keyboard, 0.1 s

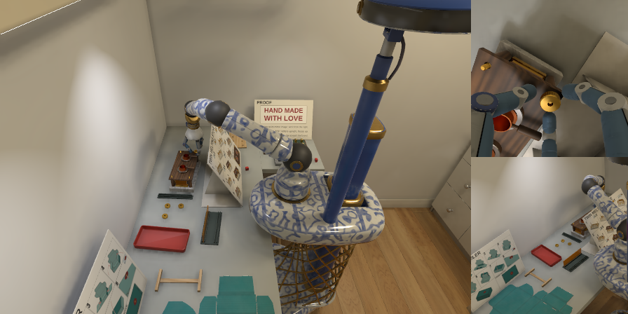R -197 894 1180, 0 100 -1, 100 0 -4, 36, tips 0 -26 146, 23 13 146, -23 13 146. Base. Camera 993, 1 62 78, 100 -1 0

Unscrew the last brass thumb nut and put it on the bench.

> r1 x6 thumb 0 4 0 index -4 -2 0 middle 4 -2 0
